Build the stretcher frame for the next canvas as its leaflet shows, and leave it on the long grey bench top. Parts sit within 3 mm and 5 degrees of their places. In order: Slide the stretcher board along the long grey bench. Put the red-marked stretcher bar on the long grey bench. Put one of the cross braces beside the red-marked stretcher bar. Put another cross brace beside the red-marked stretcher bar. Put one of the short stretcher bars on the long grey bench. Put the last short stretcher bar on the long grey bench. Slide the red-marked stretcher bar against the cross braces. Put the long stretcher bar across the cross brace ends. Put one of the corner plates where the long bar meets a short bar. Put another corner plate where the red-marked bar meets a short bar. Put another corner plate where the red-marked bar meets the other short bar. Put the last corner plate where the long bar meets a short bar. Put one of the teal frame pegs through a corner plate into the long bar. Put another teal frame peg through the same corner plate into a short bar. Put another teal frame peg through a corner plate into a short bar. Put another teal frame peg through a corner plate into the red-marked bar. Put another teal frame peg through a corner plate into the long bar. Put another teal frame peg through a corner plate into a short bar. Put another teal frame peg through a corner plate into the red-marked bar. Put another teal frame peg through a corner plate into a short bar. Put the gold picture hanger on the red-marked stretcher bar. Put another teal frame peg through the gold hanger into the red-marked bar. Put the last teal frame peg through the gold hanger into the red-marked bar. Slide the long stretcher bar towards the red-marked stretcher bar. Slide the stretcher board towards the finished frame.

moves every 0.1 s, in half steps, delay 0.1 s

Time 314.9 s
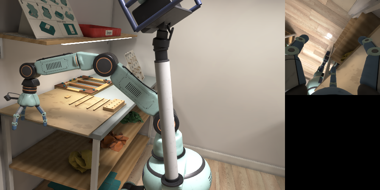C517 R377627494496599486527515595138t500425647i565544645m435542645e465548500

Ri501505499m498511497
Ri502501500
Ri502499500m499509497
Ri502498500m498506498
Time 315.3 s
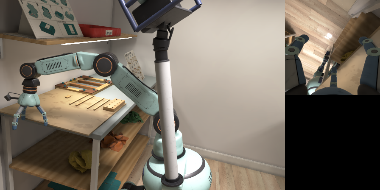C517 R377627494496599486528515595140t500425647i565546645m435545645e465548500

Ri500496501m498504498
Ri499494501m500506498
Ri499494501m500505499
Ri499496501m501504499
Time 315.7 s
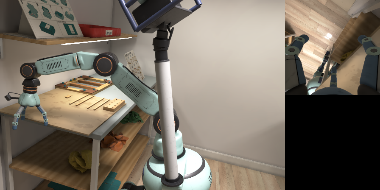C517 R377627494496599486528514595138t500425647i566540646m435544645e465548500

Rm501503500
R500496500m501502500
R499494498m501501500
Rm501500500
